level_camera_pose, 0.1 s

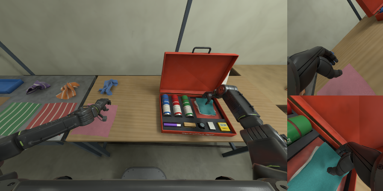R 474 590 453, -1 99 -17, 5 17 98, 37, tips 13 15 105, 18 64 105, 3 64 105, -10 64 102, -23 66 92. L -237 533 366, 6 94 34, -16 34 -93, 24, tips 13 -21 105, 18 -58 105, 3 -57 105, -10 -58 102, -23 -60 92. Base. Head 0 49. Camera 635, 0 75 66, 100 0 0
R619647363499599483505517598037t500500500i500500500m500500500r500500500l500500500 L441633342506594534484534407024t500500500i500500500m500500500r500500500l500500500 B500500500 E500500

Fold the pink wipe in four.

R619647364500599487505513599037m500500501 L441633342506594534484534407025t500501500 E501500
